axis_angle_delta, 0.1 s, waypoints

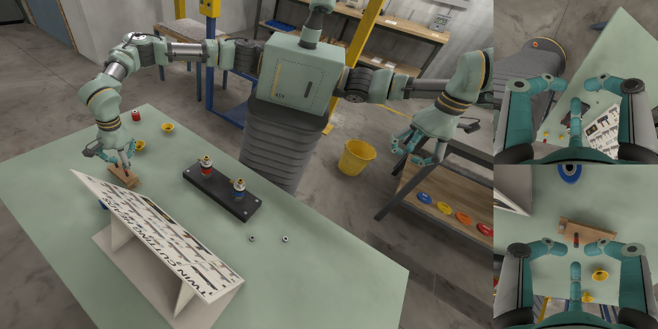R 507 -460 97, 0 0 -100, -56 -83 0, 29, tips 0 -22 132, 19 11 132, -20 11 132. L 344 349 315, 0 -1 -100, 76 65 -1, 29, tips 0 22 133, 19 -11 132, -20 -11 132. Base. Camera 924 16 685, -70 -11 -71, -29 95 13

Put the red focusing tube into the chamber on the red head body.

right position: 0.1 0.0 -1.3; rotation: 0.10 0.04 -0.99 0.7; gripper: 2.9; thumb: 0.0 -0.1 0.0; index: 0.1 0.0 0.0; middle: 0.0 0.0 0.0
left position: 0.0 0.0 0.0; rotation: 0.32 0.24 0.92 0.5; gripper: 2.9; thumb: 0.0 0.0 0.0; index: 0.0 0.0 0.0; middle: 0.0 0.0 0.0
base: 0.0 0.0 0.0
